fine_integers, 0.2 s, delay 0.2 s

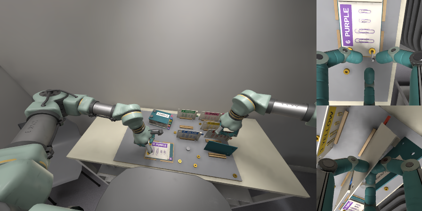R 492 -287 124, 6 0 -100, -100 0 -6, 0, tips 0 -8 132, 6 5 131, -5 5 132. L 375 101 95, 0 -23 -97, -85 -51 12, 24, tips 0 20 133, 17 -10 133, -18 -10 132. Base. Camera 109 11 629, 74 11 -67, 15 -99 0
49224,-28706,12411,-21870,21921,-604,0,0,-830,13200,629,545,13113,-476,533,13153,37487,10126,9513,25598,-14273,1680,2449,0,2016,13251,1738,-1011,13268,-1780,-1011,13240,0,0,0

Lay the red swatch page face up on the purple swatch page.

48208,-24765,20765,-22523,22488,691,1403,0,958,11677,-1388,-818,10886,1522,-930,10832,38453,9321,11775,22823,-12202,3728,2451,0,2044,13257,1753,-1034,13263,-1804,-1033,13236,5,6,0
